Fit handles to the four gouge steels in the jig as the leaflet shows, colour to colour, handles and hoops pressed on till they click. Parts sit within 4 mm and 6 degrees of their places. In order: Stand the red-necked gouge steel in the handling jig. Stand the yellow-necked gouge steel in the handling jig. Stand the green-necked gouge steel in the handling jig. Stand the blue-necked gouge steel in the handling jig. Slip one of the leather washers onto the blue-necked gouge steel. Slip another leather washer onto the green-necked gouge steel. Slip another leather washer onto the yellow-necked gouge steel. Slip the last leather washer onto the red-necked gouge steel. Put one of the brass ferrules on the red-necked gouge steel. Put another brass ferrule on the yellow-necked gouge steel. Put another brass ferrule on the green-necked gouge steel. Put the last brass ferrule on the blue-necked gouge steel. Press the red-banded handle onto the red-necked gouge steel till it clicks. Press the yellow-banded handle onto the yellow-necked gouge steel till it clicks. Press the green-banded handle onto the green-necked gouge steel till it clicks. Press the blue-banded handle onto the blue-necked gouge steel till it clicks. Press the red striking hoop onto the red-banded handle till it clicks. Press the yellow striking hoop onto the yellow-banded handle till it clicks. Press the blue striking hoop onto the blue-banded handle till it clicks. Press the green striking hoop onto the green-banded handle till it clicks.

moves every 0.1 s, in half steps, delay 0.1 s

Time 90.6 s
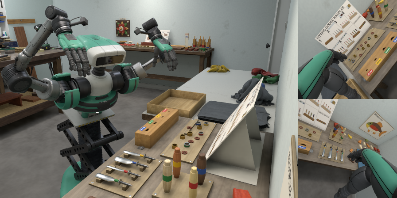C518 R430548482500600500568500427096t515488623i521606624m504606625r487607622l472604602e357563509 L512562561500600500432500573096t515512623i521394624m504394625r487393622l472396602e523558647

hold
B502499503
B507495509
R501500498 B513490518
B520485526
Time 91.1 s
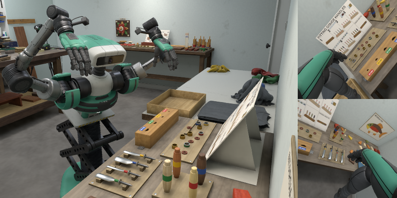C518 R434548480500600499571499429096t515488623i521606624m504606625r487607622l472604602e361563504 L514562562500600499430501571096t515512623i521394624m504394625r487393622l472396602e522558647

B526481534
B531478540
B534476545
B536475547
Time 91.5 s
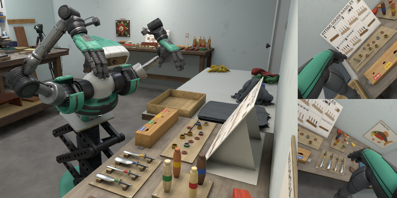C518 R453548469500600500578500438096t515488623i521606624m504606625r487607622l472604602e378563485 L524562559500600500422500562096t515512623i521394624m504394625r487393622l472396602e522558646

B536474547
B535475546
B533477543
L498498504 B529480538
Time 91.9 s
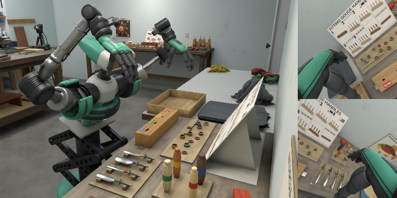C518 R477548459500600500586500449096t515488623i521606624m504606625r487607622l472604602e400563465 L535562558500600500414500551096t515512623i521394624m504394625r487393622l472396602e521558644

B524483531
B517487523
B510492514
hold
